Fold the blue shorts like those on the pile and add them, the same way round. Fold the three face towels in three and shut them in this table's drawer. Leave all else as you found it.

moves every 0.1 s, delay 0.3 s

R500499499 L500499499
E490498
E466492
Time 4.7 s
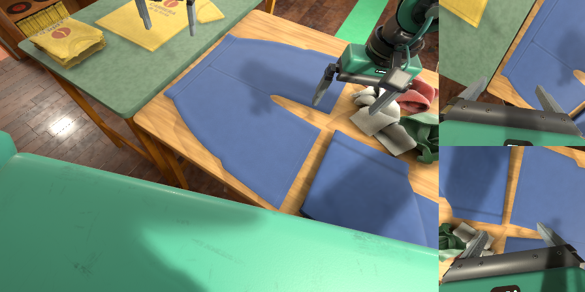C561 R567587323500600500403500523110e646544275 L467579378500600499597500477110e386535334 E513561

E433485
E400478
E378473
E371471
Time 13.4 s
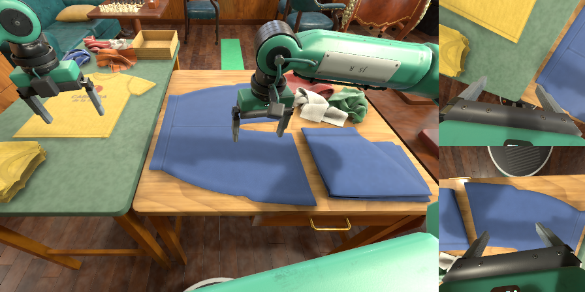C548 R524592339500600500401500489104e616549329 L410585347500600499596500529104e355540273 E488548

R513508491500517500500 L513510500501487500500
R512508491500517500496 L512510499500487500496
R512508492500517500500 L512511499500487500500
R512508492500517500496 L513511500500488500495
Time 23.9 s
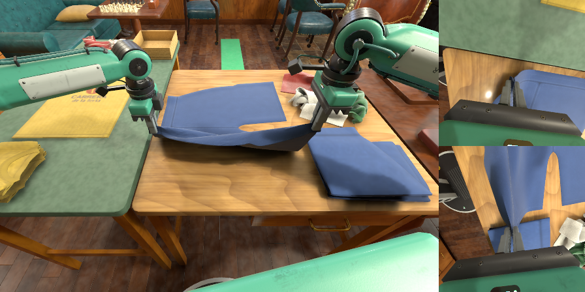C548 R560585349500600500501500600006e640550306 L449607362499600499500501600006e380545301 E488548

R499482527 L499490511
R499486522 L499492509
R500490515 L499494507
R500494507 L500497503
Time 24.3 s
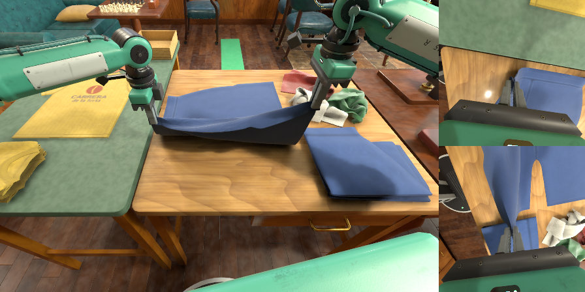C548 R560578360500600499501501600006e635548312 L449604367499600499500501600006e383544303 E488548

hold
hold
hold
hold
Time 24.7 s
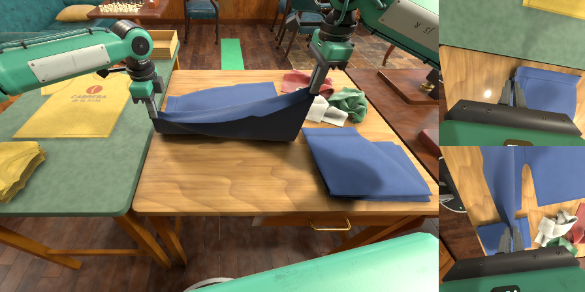C548 R560574365500600500500500600006e633547314 L449602370499600499500501600006e384544304 E488548

hold
hold
hold
hold
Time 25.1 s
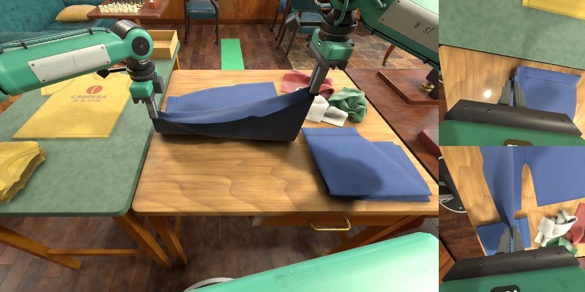C548 R560574365500600500500500600006e633547314 L449602370499600500500500600006e384544304 E488548

hold
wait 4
B506499500
B517496500
B530493500
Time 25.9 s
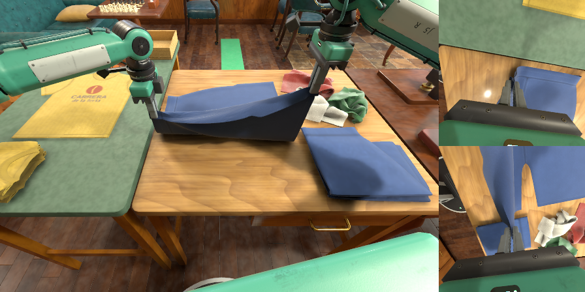C548 R560574365500600500500500600006e633547314 L449602370499600500500500600006e384544304 E488548

B540491501
B546490501
B547489501
B544490500
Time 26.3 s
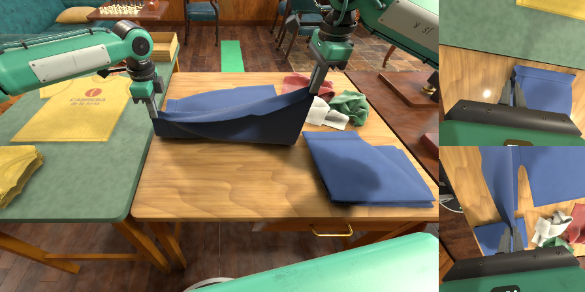C548 R559574366500600500500500600006e632547318 L449602371499600500500500600006e384544308 E488548

B537491500
B527493500
B515496501
hold
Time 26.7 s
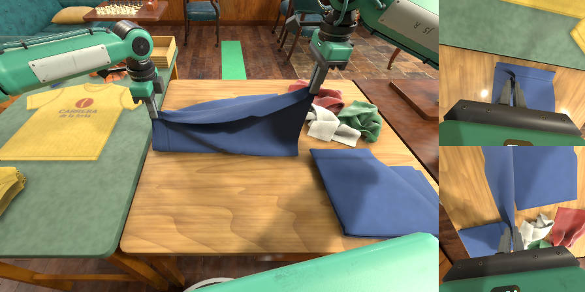C549 R560575365500600500501500600006e633547313 L449602370499600499500501600006e384543303 E488548

hold
hold
R499500501
hold
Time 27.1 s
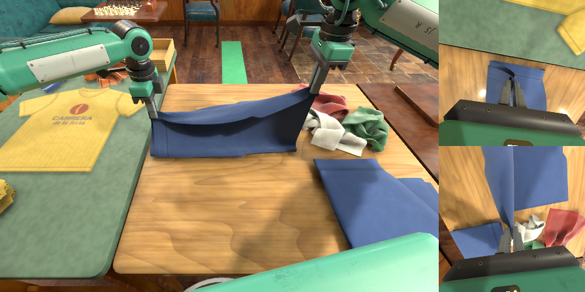C548 R560574365500600500501500600006e633547314 L449602370499600500500500600006e384543304 E488548

hold
hold
hold
hold
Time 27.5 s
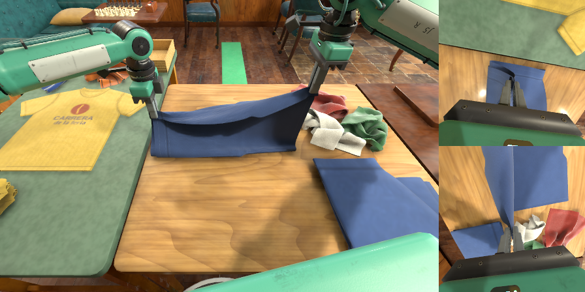C549 R559574365500600500500500600006e633547314 L449602370499600499500501600006e384544304 E488548

hold
hold
hold
hold
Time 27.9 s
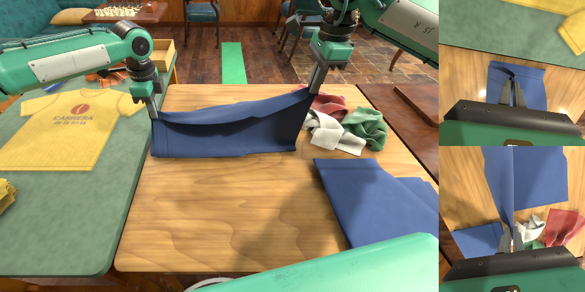C548 R559574365500600500501500600006e633547314 L449602370499600500500500600006e384544304 E488548

R499499505 L499500500
R499501513 L499501503
R498504522 L499503505
R498506527 L499504507
R498507529 L498505508
R499509529 L498506507501501499500
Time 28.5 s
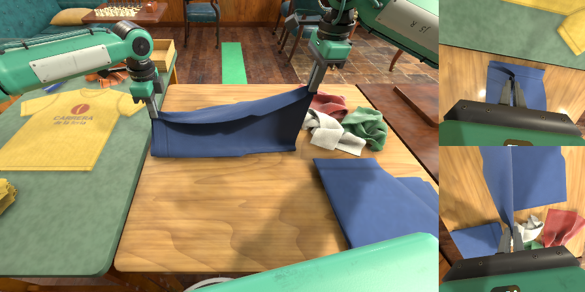C548 R559575370500600500500500600006e630547317 L449602371499600500500500600006e385544305 E488548

R499512528 L499507507
R498513527 L499507507
R498515526 L498508507
R499517525 L498509507
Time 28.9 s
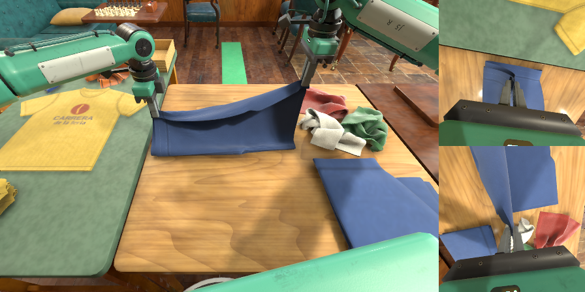C548 R559580384500600499501501600006e625548322 L449606375500600500500500600006e386546306 E488548

R499518524 L498509506
R499520522 L499510506
R499523520 L499511506
R499524519e488506508 L498511506
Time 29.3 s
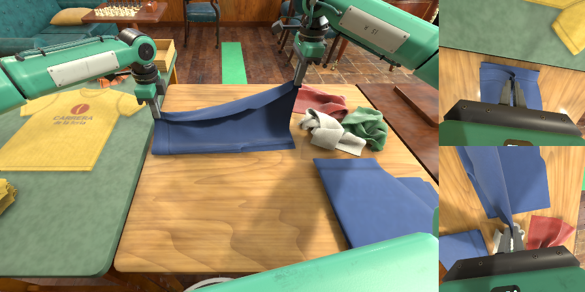C549 R558586394500600499500501600006e619551327 L449609378500600500500500600006e388549307 E488548

R499524517 L498511505e507504504
R500523516 L498511504e507506505
R499526515e486510509 L499510504e506508504
R499527514e487515510 L499512503e506509504
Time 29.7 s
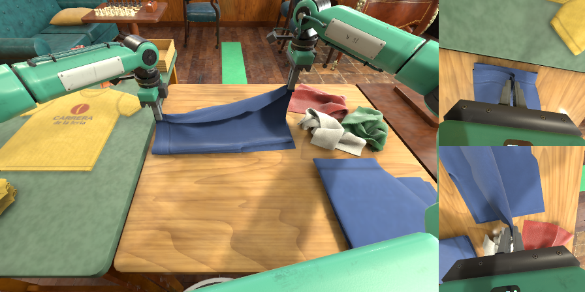C549 R558596403500600499501501600006e614553330 L448614381500600500500500600006e390551308 E488548

R499528513 L498512503e506509504
R499527513 L498510503e506508504
R499528511 L498511502e506508504
R499528509 L498510502e505508503
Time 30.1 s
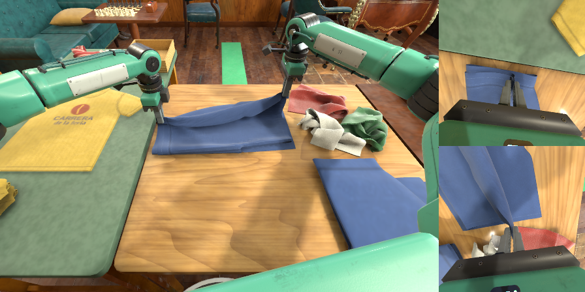C549 R558609410500600499501501600006e610558333 L448620383500600500500500600006e392554309 E488548

R499522506 L499507501e505506503
R499516503 L499505499e503504502
R500507500 L499501499
hold
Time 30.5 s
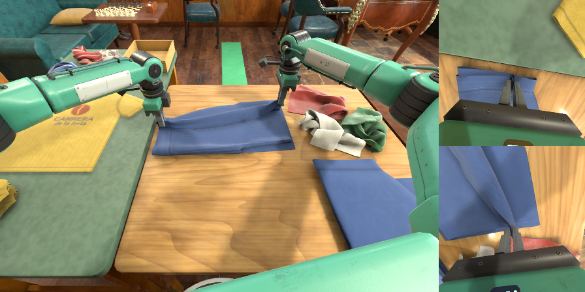C549 R558622415500600499501501600006e606564335 L448625385500600500500500600007e393557310 E488548

R500499499
hold
R499499499500500499506 L499500499500501500506
R499500500 L499502500
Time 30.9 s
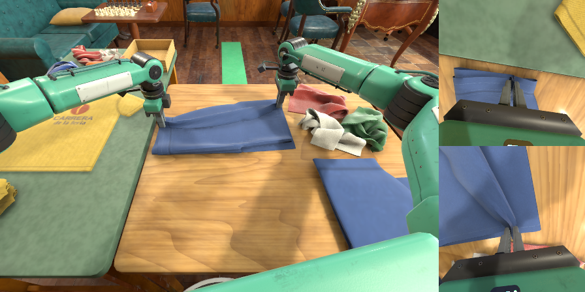C549 R558625416500600500501500600006e605565335 L448626385500600500500500600007e393557310 E488548

R499502503500500500517 L499503503500500500516
R499503506 L499503506500500501500
R500502510 L499502509500501501503
R499501511 L499501511
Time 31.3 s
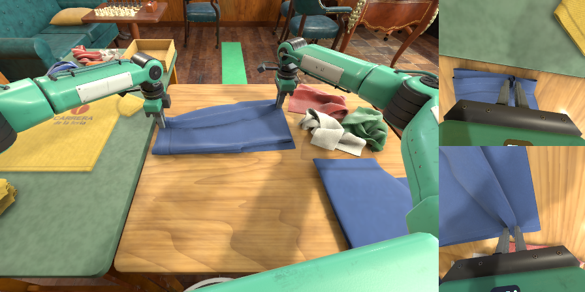C549 R558626417500600500501500600027e604565336 L447627386500600500501500600027e394558310 E488548

R499500511501501499505 L499500512
R499499512 L499499511
R500499512501500500497 L499499511
R500499512503500500500 L500499512
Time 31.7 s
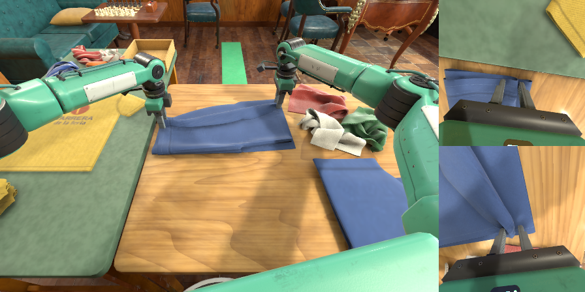C549 R558627421500600499501501600033e599565338 L447628390500600500502500600030e399559312 E488548

R500499512504500500500 L499499512500500500503
R499498512505500500500 L499498512
R499498512505500500504 L499498512
R499496510505500499500 L500497510
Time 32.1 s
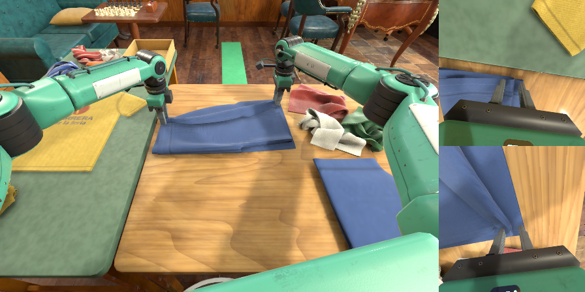C549 R558627427500600502501498600030e595565340 L447628395500600499502501600030e404560314 E488548

R499493509505500499500 L500494508
R498490506505500500500 L501491506
R498487504504500500500 L501488504501500500503
R498486502503500500500 L501487503
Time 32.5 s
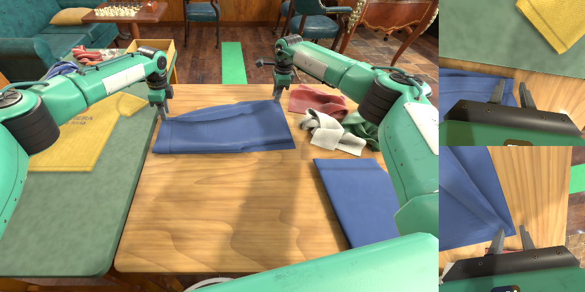C549 R557626432501600509501491600034e593565340 L447627401500600499502501600033e410560316 E488548

R498486501503500500503 L501487502
R498488500 L501490500
R499491499501500500500 L500492499
R498495499
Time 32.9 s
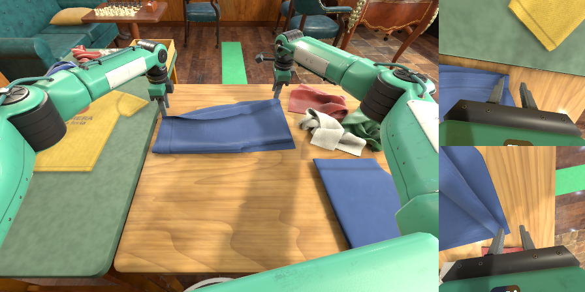C549 R557621434501599514501486599034e594563340 L448623403500600500502500600036e413558317 E488548

hold
hold
hold
hold
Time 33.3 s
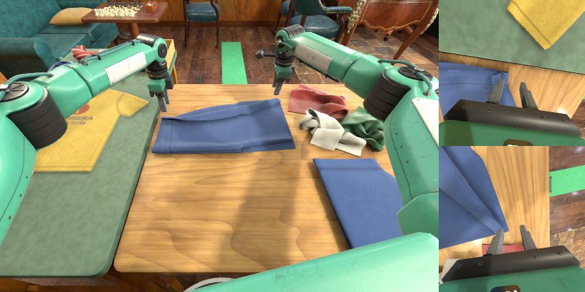C549 R556618435500599515501485599037e594562340 L448620403500600500502500600036e413557317 E488548

hold
hold
hold
R500498497
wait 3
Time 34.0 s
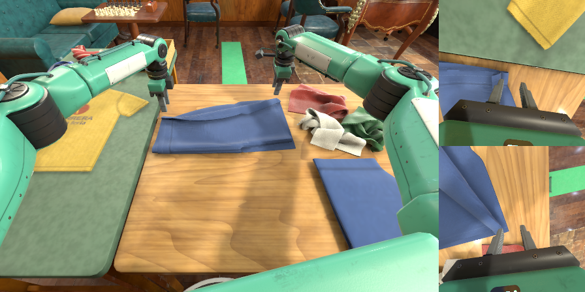C549 R556618434500599515501485599037e595562340 L448620403500600500502500600036e413558317 E488548

R495497496500496499503
R492495493499492499509
R488493489498489499500
R486493486498486499506
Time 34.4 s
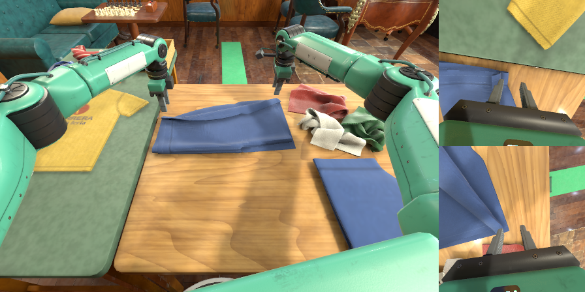C549 R556618434501599515499485599040e595562340 L448620403500600500502500600036e413558317 E488548

R484493485497484499500
R484493485497483499506
R484493485497483499500
R484494485497484499506
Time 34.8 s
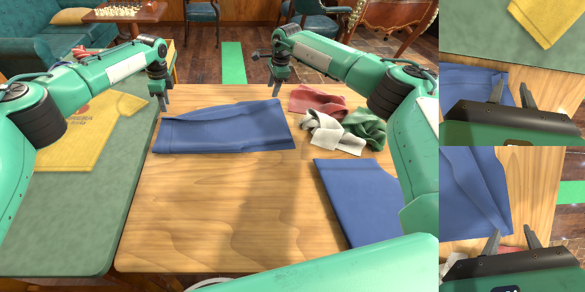C549 R550616428499599512476489596058e596561339 L448620403500600500502500600036e413558317 E488548

R484494485497484499500
R484495484497484499507
R484496484497484499500
R484496485497483499506
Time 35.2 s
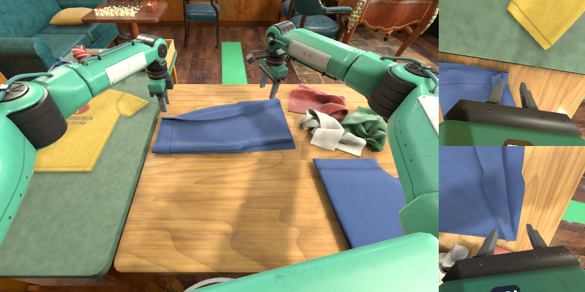C549 R544614423499600508455492589064e596560340 L448620403500600500502500600036e413558317 E488548

R484497485497483499500
R484497484497484499505
R484498484497484498500
R484499484498484499505
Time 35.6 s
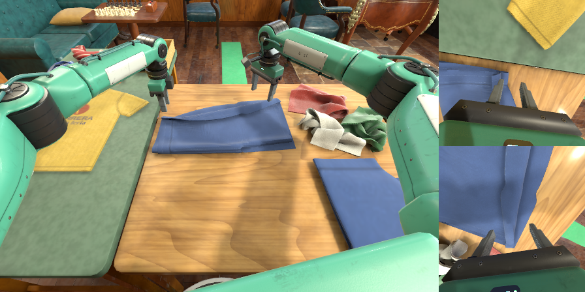C549 R537613417499600503435497576077e595559340 L448620403500600500502500600036e413558317 E488548

R483500483499484500500
R482500482500483500504
R481500481500483500500
R480501481499483500504
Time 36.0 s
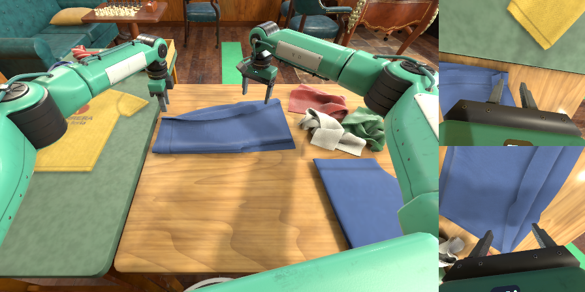C549 R529613409500600501416500555091e594559340 L448620403500600500502500600036e413558317 E488548

R480502481499484500500
R480502481500484500505
R480502481500483500500
R481502482500483500504
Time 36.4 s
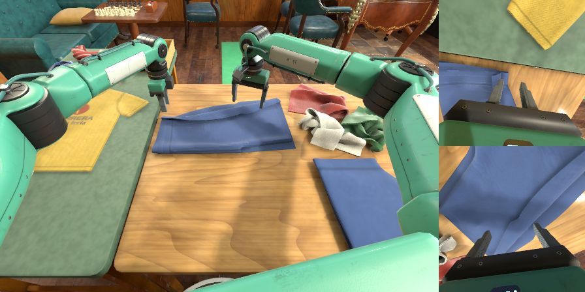C549 R521614401500600500405500532100e593560341 L448620403500600500502500600036e413558317 E488548

R483503483500484500500
R484503485500484500504
R486503487500483500500
R488504489500483500500
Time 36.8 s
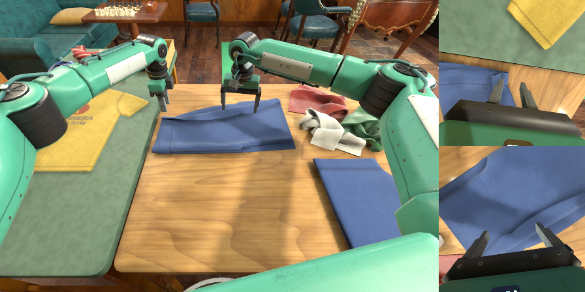C549 R514615395500600501401500511104e591561341 L448620403500600500502500600036e413558317 E488548

R488509489499485500500
R487514488499486500500
R489518490500489500500
R493518493500493500500
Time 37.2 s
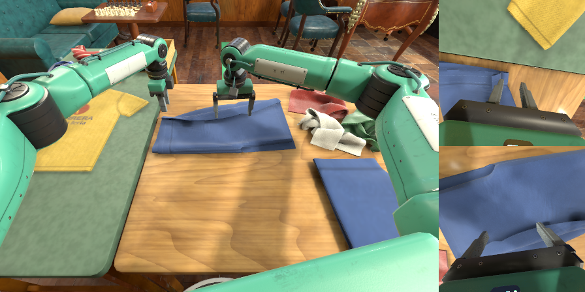C549 R509618390500600500401500486108e589562342 L448620404500600500502500600036e413558317 E488548

R496511496500497500500
hold
R500499499
hold
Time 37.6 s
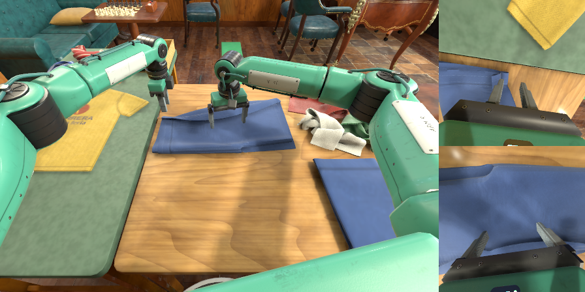C549 R505625387500600500403500475108e587566342 L448620403500600500502500600036e413558317 E488548

hold
hold
hold
R500499500
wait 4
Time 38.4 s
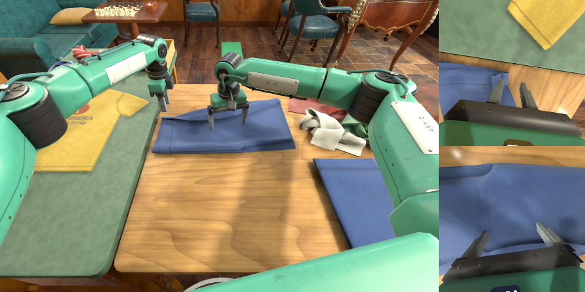C549 R506625388500600500403500475108e587566342 L448620404500600500502500600036e413558317 E488548

R500501499
R500502499
R500503499
R500502499
R500502499
R500502499
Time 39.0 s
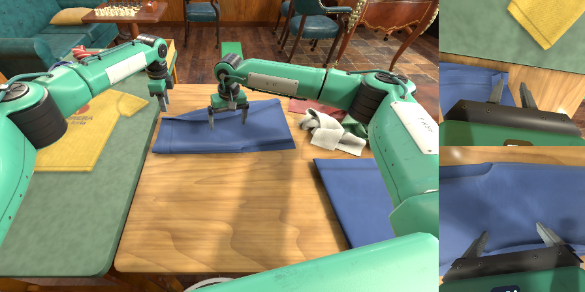C549 R506626388500600500403500475108e587566342 L448620403500600500502500600036e413558317 E488548

R499503499e497498501
R499503499e497498501
R500498499e498504500
hold
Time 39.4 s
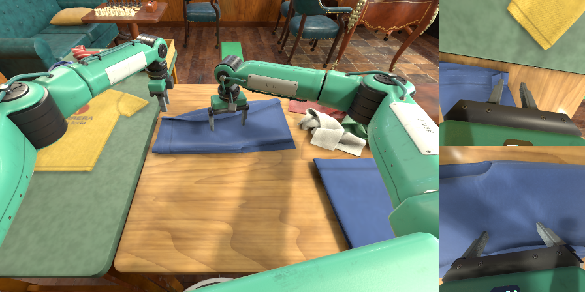C549 R506628388500600500403500475108e587566342 L448620404500600500502500600036e413558317 E488548

R500500499
hold
hold
hold
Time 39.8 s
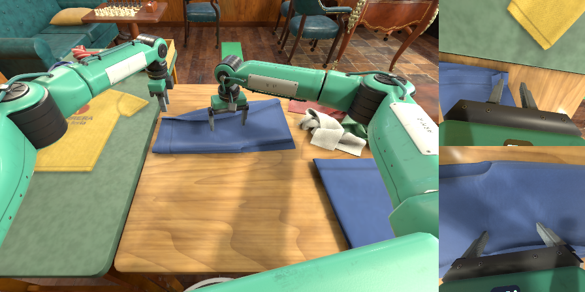C549 R506628388500600500403500475108e587567342 L448620404500600500502500600036e413558317 E488548

R499499502
R499498505
R498498509
R498498513
R497498514
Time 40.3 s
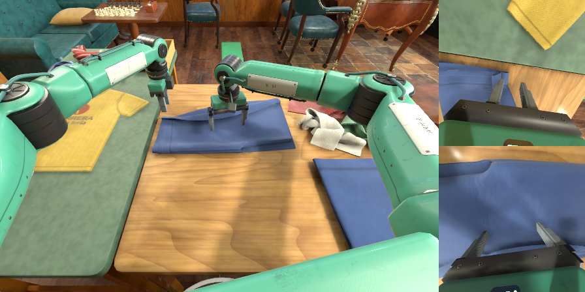C549 R506627389500600500403500475108e587567342 L448620404500600500502500600036e413558317 E488548

R498498514
R498498514
R498499514
R498499513
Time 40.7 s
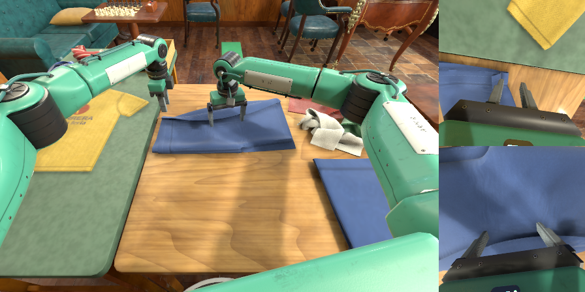C549 R505627395500600500403500475108e583566343 L448620403500600500502500600036e413558317 E488548

R497499513
R497499514
R498499514
R498499514
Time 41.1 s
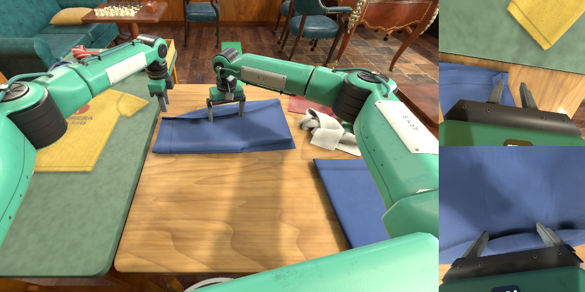C549 R504627402500600500403500475108e578566344 L448620403500600500502500600036e413558317 E488548

R498498514
R498498513
R498499513
R498499513
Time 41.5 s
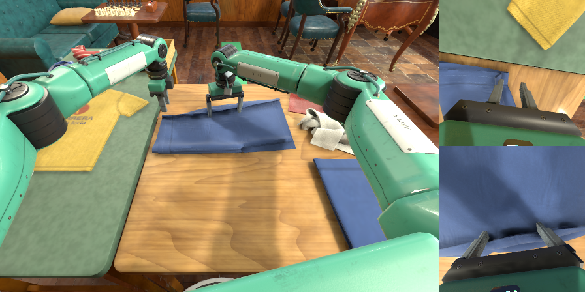C549 R503627408500600500403500475108e572566345 L448620403500600500502500600036e413558317 E488548

R498499513
R499498514
R498498514
R499498513501500500500
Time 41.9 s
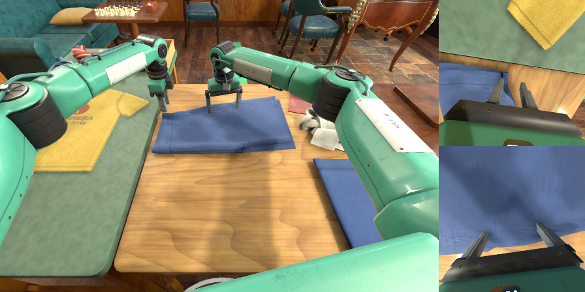C549 R502627414500600500403500475108e566566346 L448620403500600500502500600036e413558317 E488548

R499498513502500500500
R500496514504500500500
R500494513505500500500
R500493510506500500500
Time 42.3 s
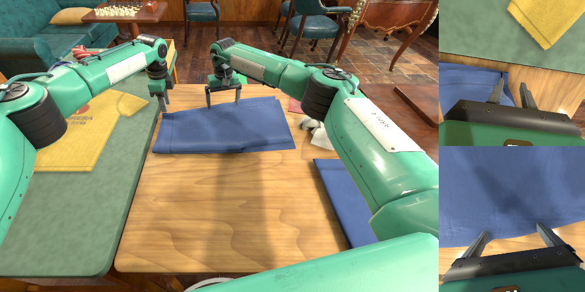C549 R502626420500600501403500475108e559566346 L448620403500600500502500600036e413558317 E488548

R500493506505500500500
R501495502503500500500
R500497499
hold
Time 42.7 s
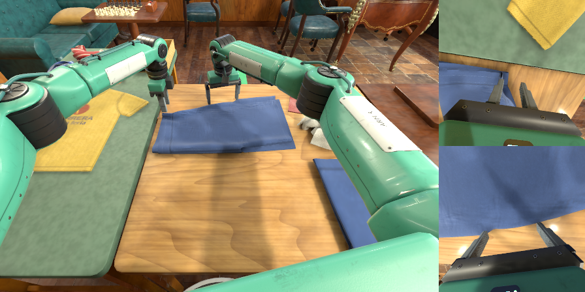C549 R502624425500600508403502475108e558564346 L448620403500600500502500600036e413558317 E488548

hold
R500498498500501500500 L503496494500503500500
R501497498500501500497 L507494490500507500503
R502495497500501500500 L511490486500512500500
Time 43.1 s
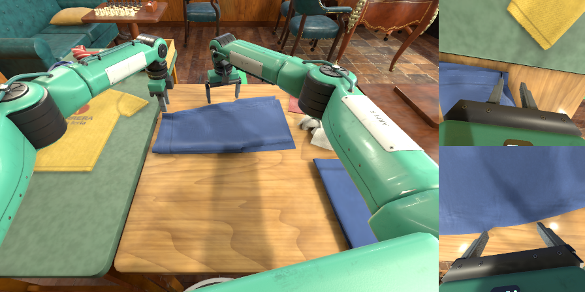C549 R502624426500600509403502475108e559564346 L448620403500600500502500600036e413558317 E488548

R502494496499502500496 L515489483500515500500
R502494495499502500500 L517488481500517500500
R502494495499502500496 L517489481500517500504
R502495496499502500500 L518490482500516500500
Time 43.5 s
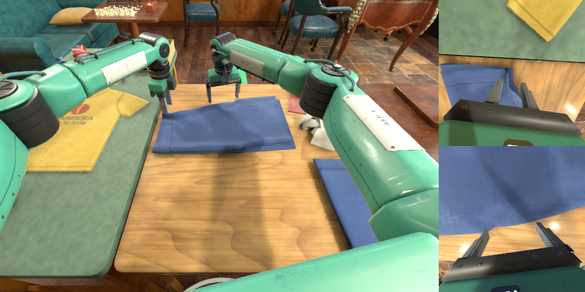C549 R502622425500600508403502477101e560563346 L453617398499600500518500598039e409556316 E488548

R502496496499502500497 L519491482500516500500
R502496495499503501500 L520493482500517499500e502494501
R503496495499503501496 L520494482499517499503e503496501
R503497495499502500500 L521495482499516500500
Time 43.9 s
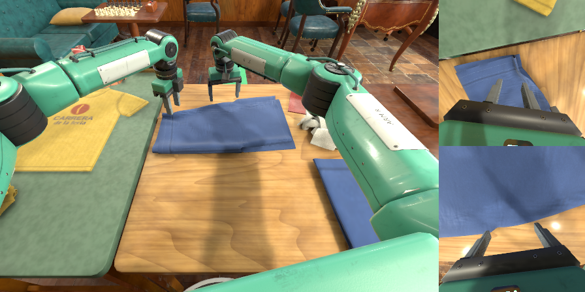C549 R503621424501600507402502480094e561563346 L461613391499600501541500591043e406554315 E488548

R502497495500502500495 L522497483500516500500
R502500495499502500500 L522499483500517500500
R503499495499502500496 L523499484500517500503
R503499495499503500500 L524500483500516500500
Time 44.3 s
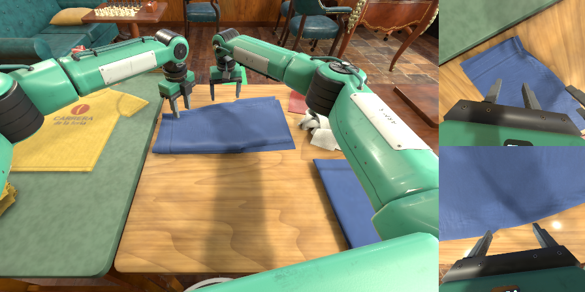C549 R504620422500600506401501484085e563562346 L470612384500600500563500578046e407552315 E488548

R503499494499503500495 L526500483500516500500
R502499494499502500500 L528500483500516500500e516500505
R503499494499502500495 L529501483500516500503e516499504
R503499494499503500500 L529501483500517500500
